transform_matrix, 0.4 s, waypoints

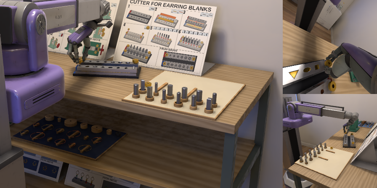R 625 179 67, 2 3 -100, -92 39 0, 19, tips 14 30 122, 24 64 123, 6 65 123, -8 28 64, -17 31 56. Base. Camera -864 -854 626, 83 42 -37, 45 -89 1
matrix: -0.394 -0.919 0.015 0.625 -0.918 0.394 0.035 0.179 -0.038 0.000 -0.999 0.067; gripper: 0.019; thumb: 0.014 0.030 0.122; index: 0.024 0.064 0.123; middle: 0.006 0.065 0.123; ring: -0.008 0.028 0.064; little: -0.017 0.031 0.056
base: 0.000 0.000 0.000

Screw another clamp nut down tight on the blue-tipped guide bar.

matrix: -0.394 -0.919 0.016 0.625 -0.918 0.394 0.035 0.179 -0.038 -0.001 -0.999 0.060; gripper: 0.004; thumb: 0.015 0.040 0.119; index: 0.023 0.058 0.122; middle: 0.006 0.060 0.121; ring: -0.008 0.029 0.064; little: -0.016 0.031 0.058
